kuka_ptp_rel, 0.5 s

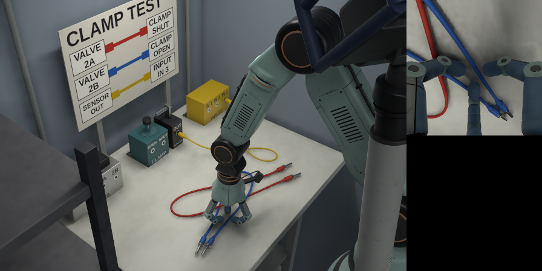R joints -10 25 128 -4 20 -116, 351 70 8, -1 0 -100, -65 76 1, 25, tips 0 -21 133, 18 10 133, -18 10 133. Torso joints 274. Base. Camera -191 727 954, 55 -57 -62, -72 -70 0

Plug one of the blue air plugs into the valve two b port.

PTP_REL {A1 -0.02, A2 1.21, A3 -0.25, A4 -0.19, A5 -0.94, A6 0.22}
GRIP(25.3)
